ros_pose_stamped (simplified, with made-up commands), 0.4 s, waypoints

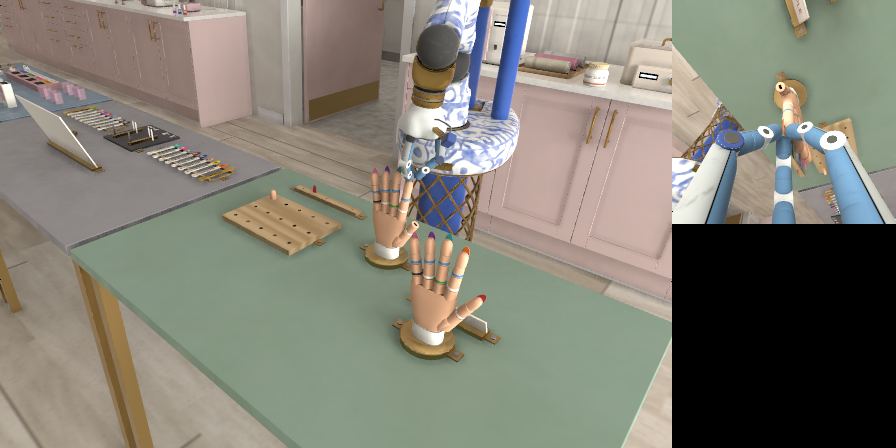R 548 27 222, -7 -10 -99, 24 -97 8, 5, tips 0 -11 145, 9 5 146, -8 4 146. Base. Camera 1477 210 622, -82 -31 -49, -36 93 2
pose: {position: {x: 0.5483, y: 0.0270, z: 0.2224}, orientation: {x: 0.991, y: 0.119, z: -0.041, w: 0.046}}
gripper: {position: 0.0049}
thumb: {thumb_x: 0.0000, thumb_y: -0.0112, thumb_z: 0.1450}
index: {index_x: 0.0094, index_y: 0.0052, index_z: 0.1458}
middle: {middle_x: -0.0084, middle_y: 0.0042, middle_z: 0.1458}
base: {forward: 0.0000, left: 0.0000, turn_left: 0.000}

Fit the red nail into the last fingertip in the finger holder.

pose: {position: {x: 0.5485, y: 0.0276, z: 0.2322}, orientation: {x: 0.991, y: 0.119, z: -0.041, w: 0.046}}
gripper: {position: 0.0089}
thumb: {thumb_x: 0.0000, thumb_y: -0.0119, thumb_z: 0.1465}
index: {index_x: 0.0107, index_y: 0.0063, index_z: 0.1468}
middle: {middle_x: -0.0106, middle_y: 0.0063, middle_z: 0.1469}
base: {forward: 0.0002, left: 0.0000, turn_left: 0.000}
